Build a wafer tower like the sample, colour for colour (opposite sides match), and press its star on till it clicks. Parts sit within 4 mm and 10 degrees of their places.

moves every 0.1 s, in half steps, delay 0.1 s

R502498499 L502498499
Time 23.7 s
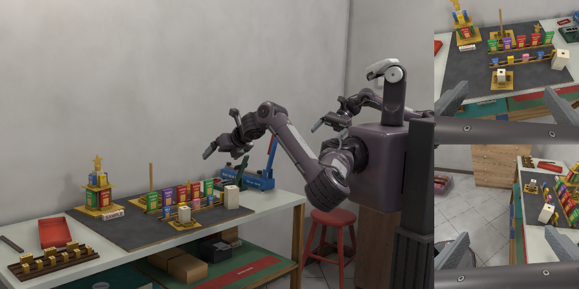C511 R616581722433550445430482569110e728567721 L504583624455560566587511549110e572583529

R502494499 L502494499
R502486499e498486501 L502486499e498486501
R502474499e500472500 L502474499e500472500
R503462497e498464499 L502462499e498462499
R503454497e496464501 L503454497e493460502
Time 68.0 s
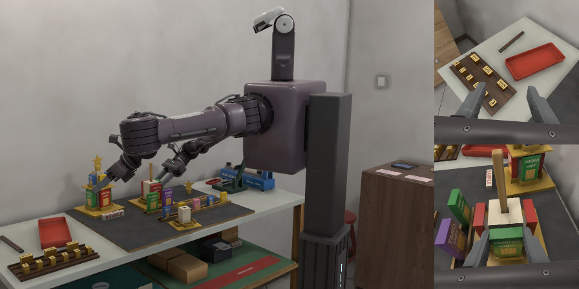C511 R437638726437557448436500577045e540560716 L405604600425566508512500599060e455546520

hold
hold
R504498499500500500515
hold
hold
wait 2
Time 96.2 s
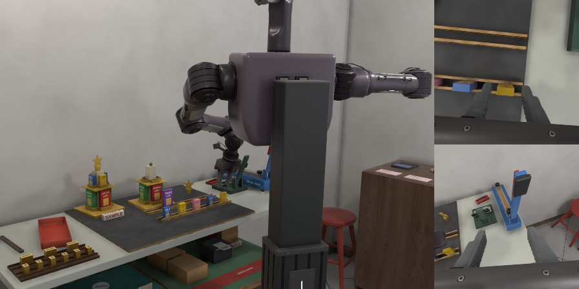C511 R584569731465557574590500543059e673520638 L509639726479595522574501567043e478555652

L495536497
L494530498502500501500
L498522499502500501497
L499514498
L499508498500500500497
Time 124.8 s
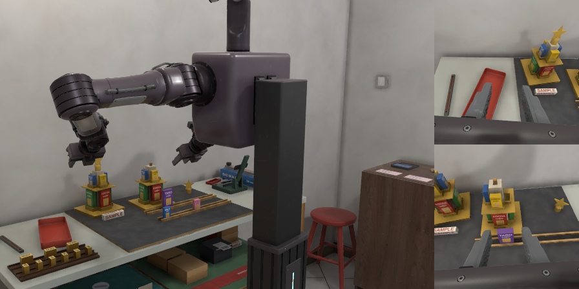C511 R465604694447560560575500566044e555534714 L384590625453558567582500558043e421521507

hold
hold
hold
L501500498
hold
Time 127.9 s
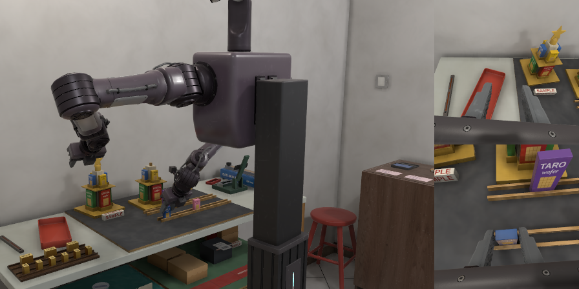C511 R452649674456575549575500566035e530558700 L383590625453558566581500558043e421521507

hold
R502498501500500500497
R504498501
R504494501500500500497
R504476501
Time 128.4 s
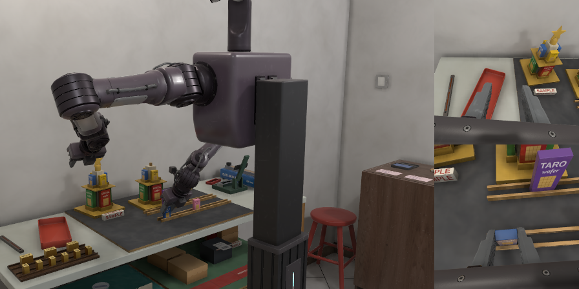C511 R452649675456575549575500566029e530558700 L383590625453558566581500558043e421521507

R504458501
R501450504500492500500
R499450512500482500500
R498454522500472500500
R498460531500466500500
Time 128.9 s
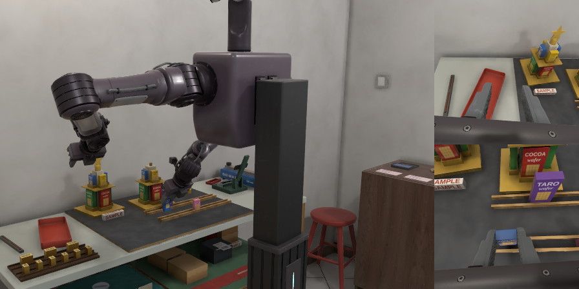C511 R452637676452575545568500573029e536550706 L383590625453558567581500558043e421521507

R495460534499464502500
R496464536500462500500
R498470537500462500500
R498474537500462500500
R498478537500462500500e549470511
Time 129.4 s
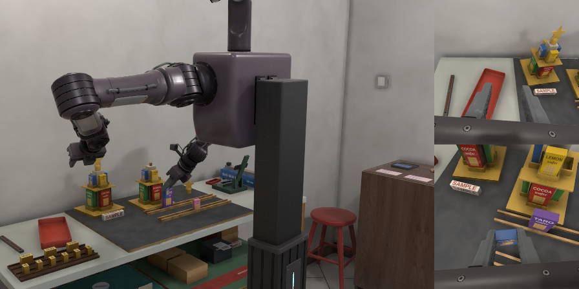C511 R450628686439575526539500592029e544531714 L383590625453558566581500558043e421521507

R500480539499462502500e554484506
R501482542499462502500e545484504
R499482543500462500500
R499484541500462500500
R499486541500462500500
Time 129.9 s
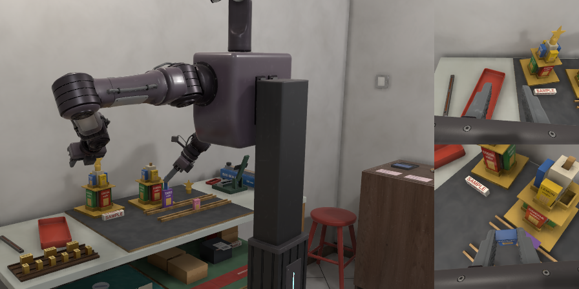C511 R449623699434575500499500600029e555525715 L384590625453558566581500558043e421521507

R499486541498464499500
R501484542498464499500
R503484542500462500500e489498501
R501484542500462500500e484502500
R504486540500462500500e467494501
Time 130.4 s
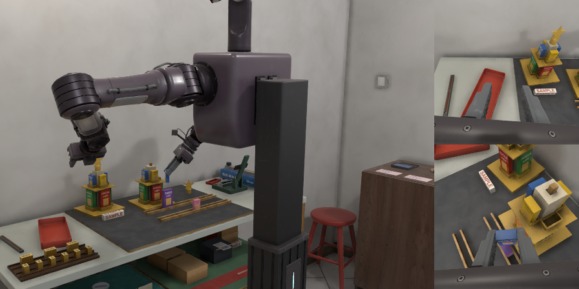C511 R449619710438575478467500594029e554523715 L384590625453558566581500558043e421521507

R501484542500462500500
R496486538500464500500
R489490532500466500500
R471496530500478500500
R454500531500492500500
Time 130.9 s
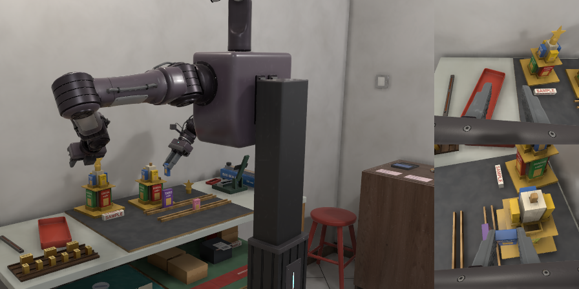C511 R447616721448575459438500578029e539521714 L384590626453558566581500558043e421521507

R452506524
R458506516502500501500
R476502506 L502498499
hold
hold
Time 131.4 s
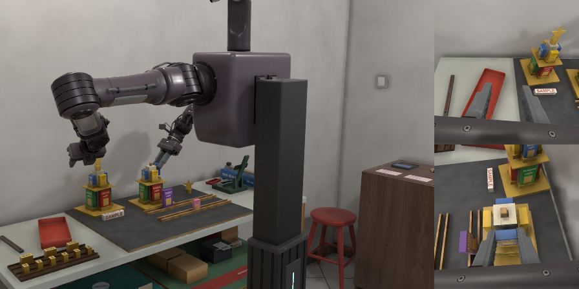C511 R436618725449575458436500577029e528525711 L383590625453558566581500558043e421521507

hold
hold
hold
hold
hold
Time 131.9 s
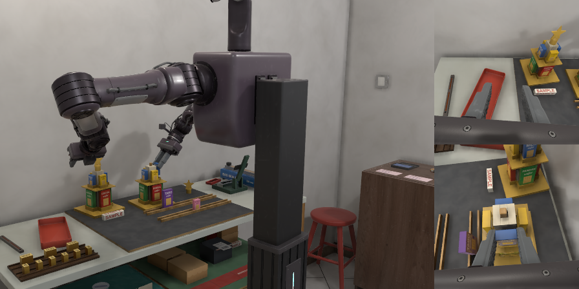C511 R436618726449575458436500577029e529525711 L383590625453558566581500558043e421521507

R503498497
hold
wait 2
R501500498
R499502496
R502506494
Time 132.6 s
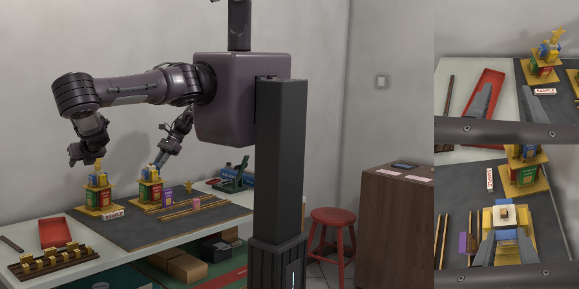C511 R436618725449575458436500577029e528525711 L383590625453558566581500558043e421521507

R503510497
R502512499
R502514499
R504514499
R502510499
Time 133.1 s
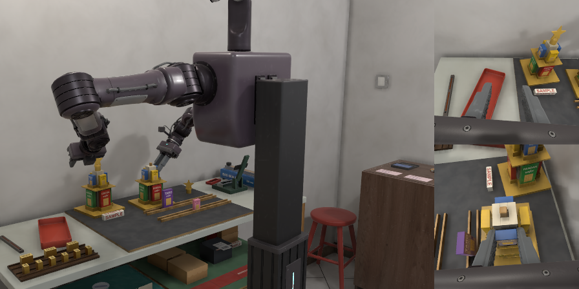C511 R436622725449575458436500577029e527528710 L383590625453558566581500558043e421521507

R502504499
hold
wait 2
R502498499500500500515
hold
hold
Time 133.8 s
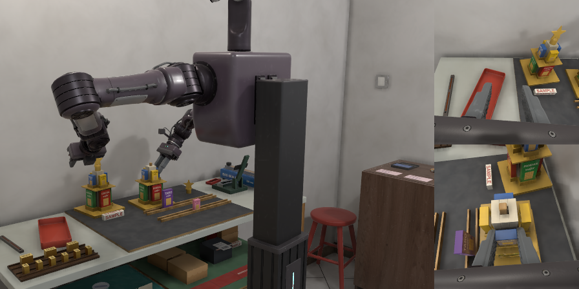C511 R436623725449575458436500577031e527528710 L383590625453558566581500558043e421521507

hold
hold
hold
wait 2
R509484505
R518470511500502500497
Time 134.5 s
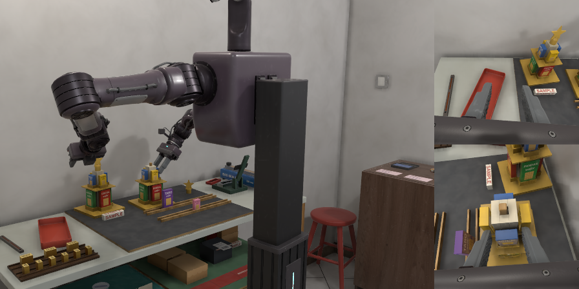C511 R437621726449575458437500577044e527528710 L383590625453558566581500558043e421521507

R531474525500510500500
R543492539500520500500
R551518549500528500500
R556540554501532498500
R559548557501532498497
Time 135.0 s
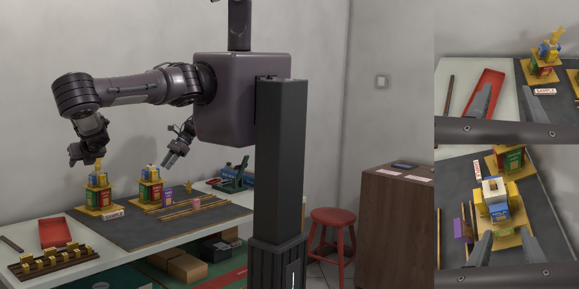C511 R448623736443576469453500588041e540527714 L384590625453558566581500558043e421521507

R560546562501532498500
R564544563501532498497
R564538561501532498500
R566532561502532499497
R562526560502530499500
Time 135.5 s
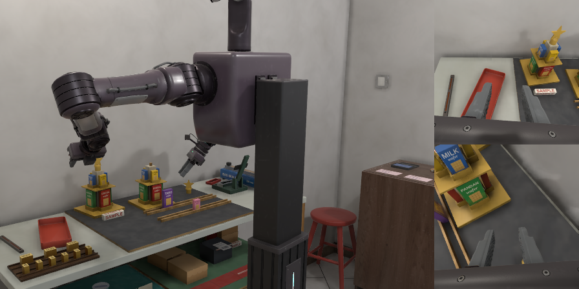C511 R466636756437577490485500599032e550534714 L384590625453558566581500558043e421521507

R552520547501524498500
R533512532500516500500
R517506515500508500500
hold
hold
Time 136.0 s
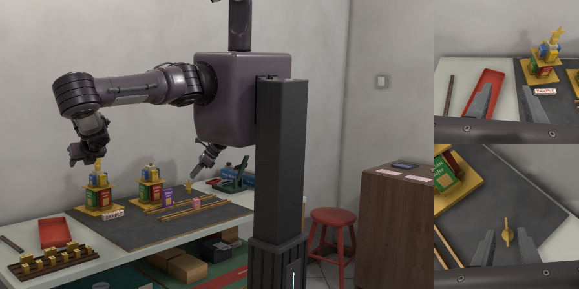C511 R472639762437578497495501600032e553537713 L383590626453558566581500558043e421521507

hold
R502498499
hold
R497508497
R488526497
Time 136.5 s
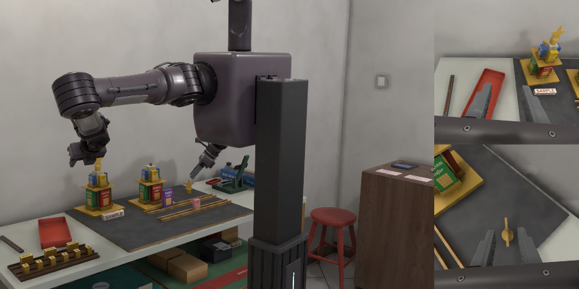C511 R472640762437578497495501600032e552537713 L384590625453558566581500558043e421521507

R484538498
R482536497502500501500
R486528496502500501469
R492520498
R499512498
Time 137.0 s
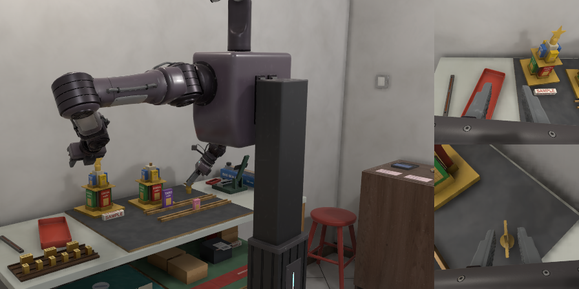C511 R468649762437578497495500600029e544546709 L383590626453558566581500558043e421521507

R499506498
hold
hold
hold
hold
hold
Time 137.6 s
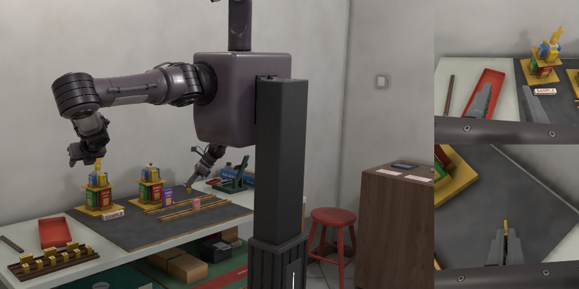C511 R468649762437577497495500600003e543547709 L383590625453558566581500558043e421521507

R499482496
R494460490501496498500
R477438471500488500500
R460430448500478500500
R452426439500470500500
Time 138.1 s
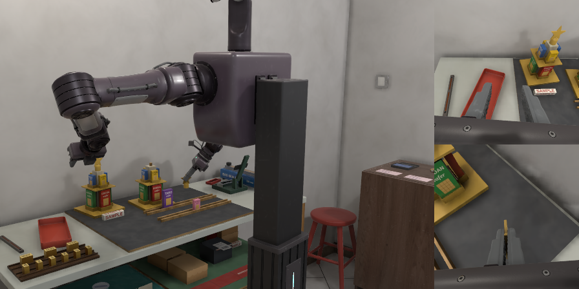C511 R461636755438578490483499599003e547537713 L384590626453558566581500558043e421521507

R450422441498468499500
R449422443498468499500
R452420441500468500500
R454420442500468500500
R454420442499470502500
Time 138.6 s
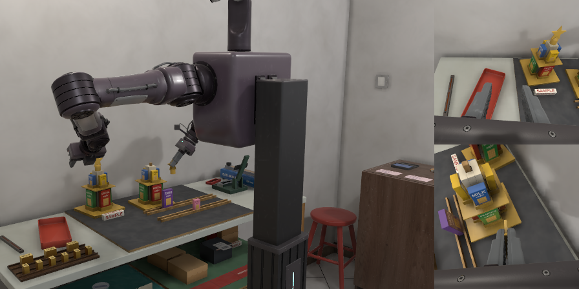C511 R447614739444578471454500589003e542523714 L383590626453558566581500558043e421521507

R454420442499470502500
R454424442498470499500
R451444443498476499500
R452470448500484500500
R459492454500492500500
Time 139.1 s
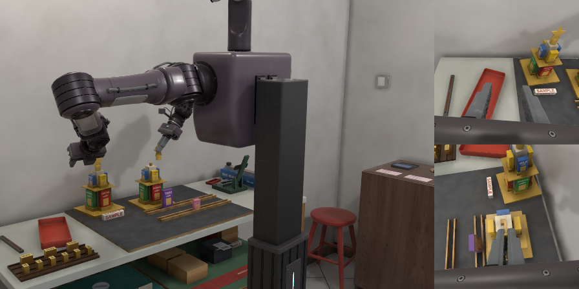C511 R434600725451577460437500577003e531514712 L383590625453558566581500558043e421521507

R468504464
R485504479
hold
hold
hold
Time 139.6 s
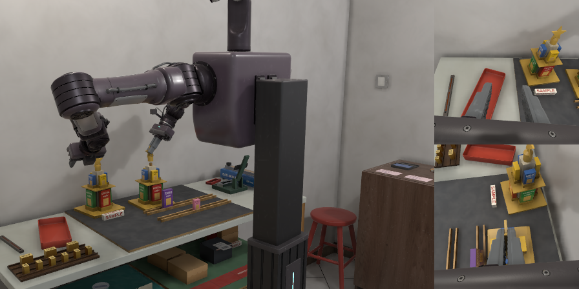C511 R430601720451577459436500577003e528515711 L383590625453558566581500558043e421521507

hold
hold
R502502499
R503504497
R505504497
R504506499
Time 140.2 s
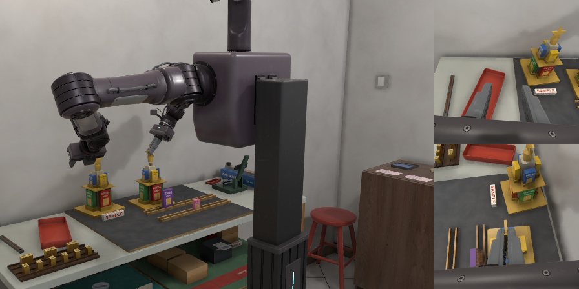C511 R430602720451577459436500577003e528515711 L383590625453558566581500558043e421521507

R502512501
R502516499
R502516499
R502514499
R504506499
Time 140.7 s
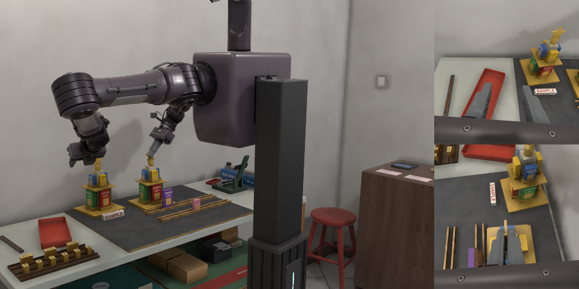C511 R430606720451577459436501577003e527517711 L383590625453558566581500558043e421521507

hold
hold
hold
hold
hold
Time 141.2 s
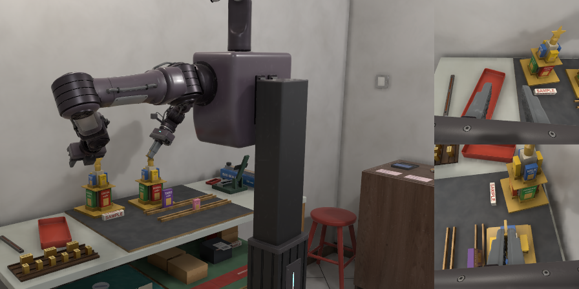C511 R430606720451577459436501577003e527518711 L383590625453558566581500558043e421521507

hold
R502506501
R502510499
R502514499
R502518499
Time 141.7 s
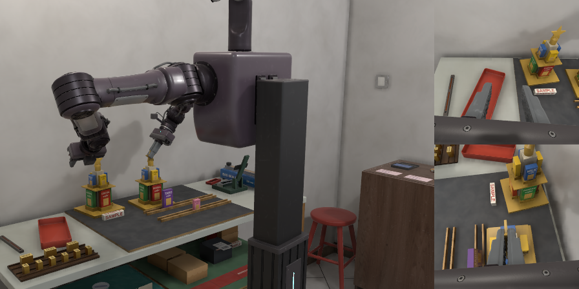C511 R430606720451576459436500577003e527518711 L384590625453558567581500558043e421521507

R501522498
R501524498
R502526499
hold
hold
R501528498
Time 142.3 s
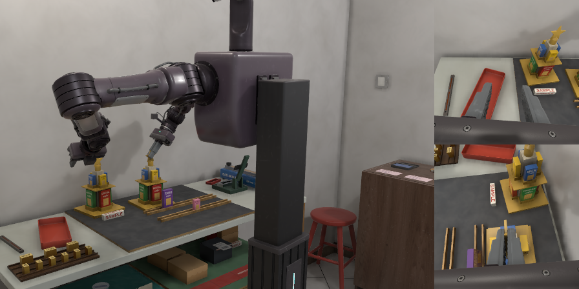C511 R430606720450576458436500577003e526519710 L384590625453558567581500558043e421521507

R501532498
hold
hold
hold
R501536498
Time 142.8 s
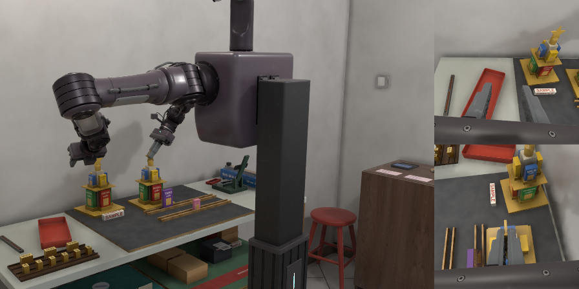C511 R429606720451576458436500577003e525519710 L384590625453558567581500558043e420521507

R501538498
R501538498
hold
hold
R501526498
R502514499
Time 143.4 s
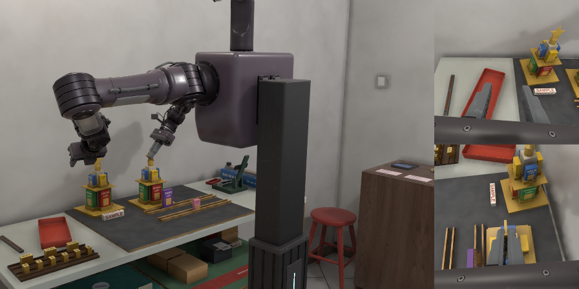C511 R430606720450576458436500577003e526519710 L384590625453558567581500558043e421522507

R502506501
R502498501
R502498499
hold
hold
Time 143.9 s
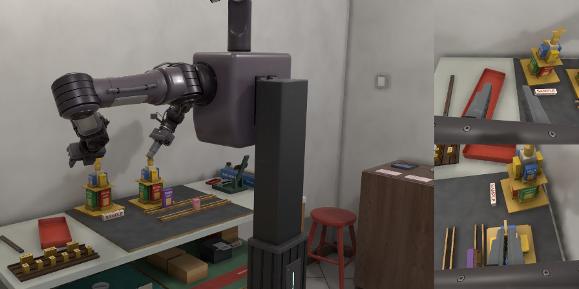C511 R429606720451577458436501577003e527518711 L383590626453558566581500558043e421521507

R504498499
hold
hold
R504500501
R504500501502500499525
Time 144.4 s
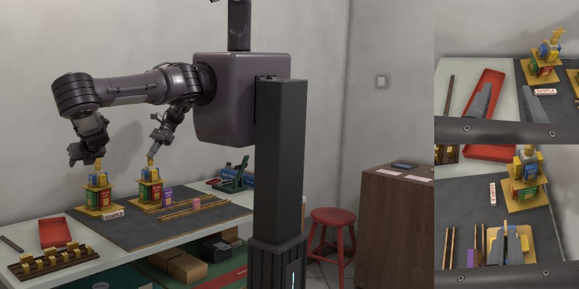C511 R430606720451577458436500577003e527518711 L383590625453558566581500558043e421521507

hold
hold
hold
hold
hold
hold
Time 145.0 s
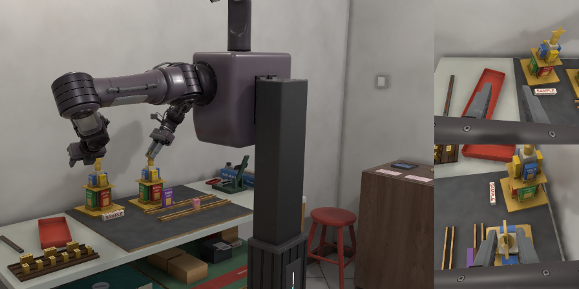C511 R430606720451577459436500577028e527518711 L383590625453558566581500558043e421521507

hold
hold
hold
hold
R511480505
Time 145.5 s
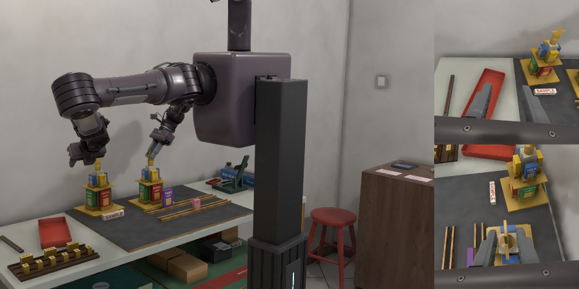C511 R430606720452577459436500577028e527517711 L383590625453558566581500558043e421521507

R521460514
R540450529
R559448543
R572450555
R573458559
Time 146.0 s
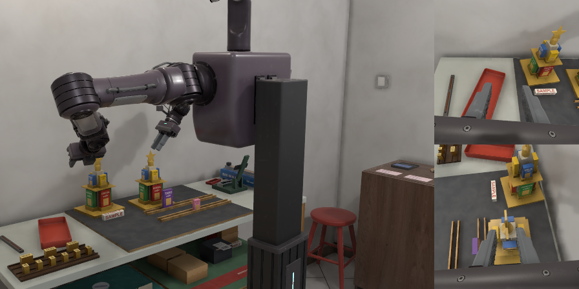C511 R441594729451577460436500577028e537509713 L383590625453558567581500558043e421521507

R562470548
R543478532
R523488514
hold
R502500499
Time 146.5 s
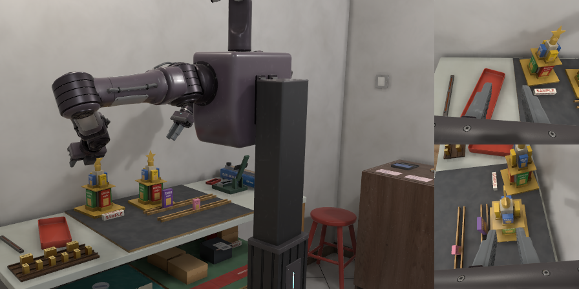C511 R451589737451577459436500577028e543506714 L383590625453558566581500558043e421521507

hold
hold
hold
hold
hold
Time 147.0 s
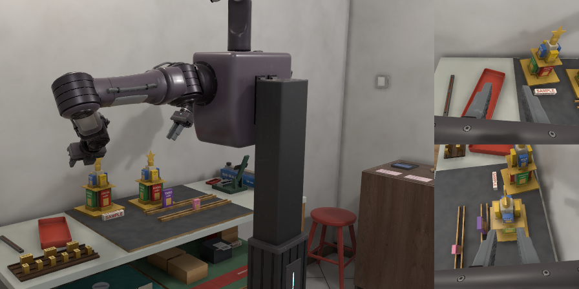C511 R451589737452577459436500577028e542506714 L383590625453558566581500558043e421521507

hold
hold
hold
hold
hold
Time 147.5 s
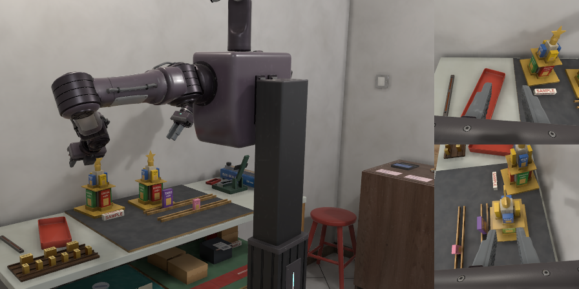C511 R451589737452577459436500577028e542506714 L383590625453558566581500558043e421521507

done
